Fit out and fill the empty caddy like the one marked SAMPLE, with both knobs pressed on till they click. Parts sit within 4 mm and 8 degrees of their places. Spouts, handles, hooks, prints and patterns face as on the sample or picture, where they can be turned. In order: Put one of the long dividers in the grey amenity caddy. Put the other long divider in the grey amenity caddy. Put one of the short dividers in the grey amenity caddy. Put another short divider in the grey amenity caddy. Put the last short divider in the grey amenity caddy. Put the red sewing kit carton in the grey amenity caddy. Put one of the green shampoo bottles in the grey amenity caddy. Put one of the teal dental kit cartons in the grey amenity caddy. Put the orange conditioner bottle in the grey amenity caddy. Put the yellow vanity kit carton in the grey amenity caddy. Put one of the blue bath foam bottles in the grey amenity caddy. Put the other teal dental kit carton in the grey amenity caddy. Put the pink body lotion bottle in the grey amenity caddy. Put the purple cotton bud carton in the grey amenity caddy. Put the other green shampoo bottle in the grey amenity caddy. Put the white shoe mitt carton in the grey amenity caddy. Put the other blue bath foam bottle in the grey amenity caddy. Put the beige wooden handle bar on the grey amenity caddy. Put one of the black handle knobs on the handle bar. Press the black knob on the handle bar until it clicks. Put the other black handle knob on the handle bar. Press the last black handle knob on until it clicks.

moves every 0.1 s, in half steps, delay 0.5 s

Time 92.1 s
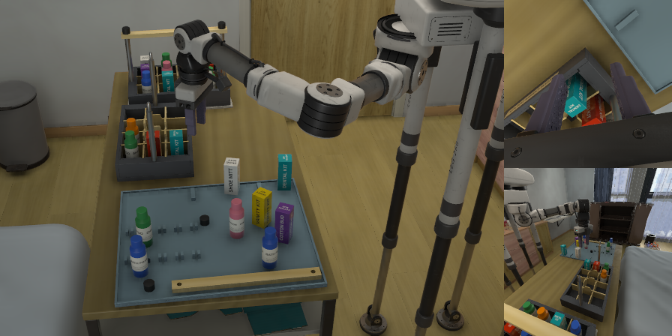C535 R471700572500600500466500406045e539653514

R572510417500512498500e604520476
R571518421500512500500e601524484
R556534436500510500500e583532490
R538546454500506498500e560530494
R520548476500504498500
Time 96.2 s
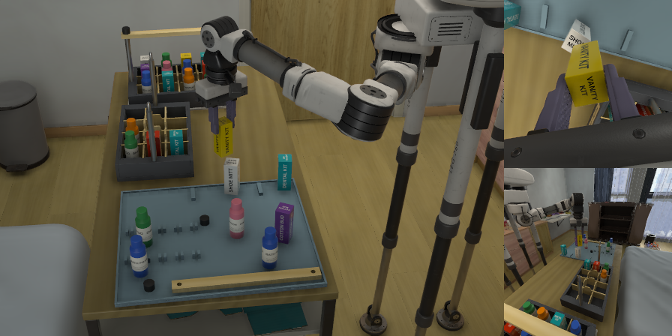C535 R484692564500600499418500442033e555648506

R436508588502528502500e427508575
R438514588502528502500e433510577
R445526576500526502500
R459542558500520502500
R475548535500512500500
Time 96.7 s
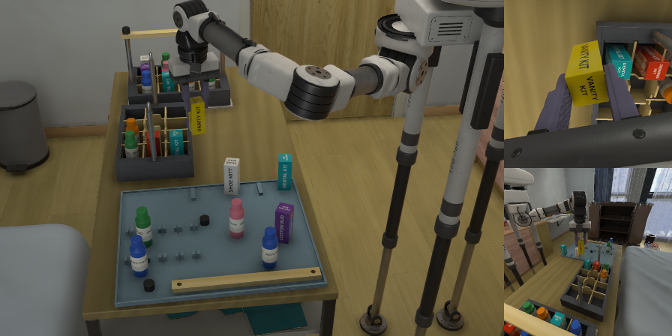C535 R467692587501600499406500466033e531646522

R489544513500504500500
R496530502
R500516500
hold
hold
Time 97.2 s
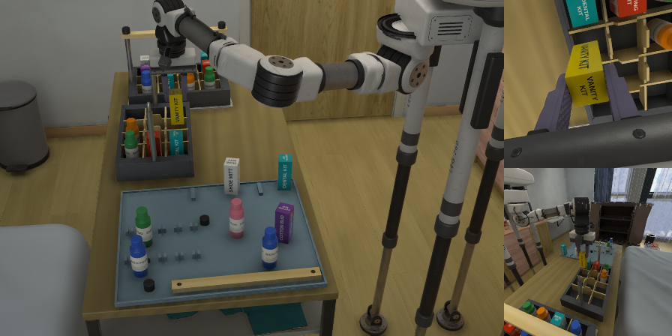C535 R453698606500600499401500487033e515649540

R500498498
hold
hold
R500498498
hold
hold
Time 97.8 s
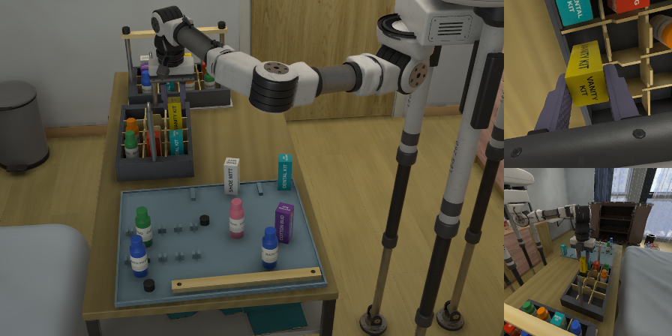C535 R452704607500600499401500488033e513653541

hold
R500516500
R500534502e500512498
R502550502e500516498
R500554500
R500550500
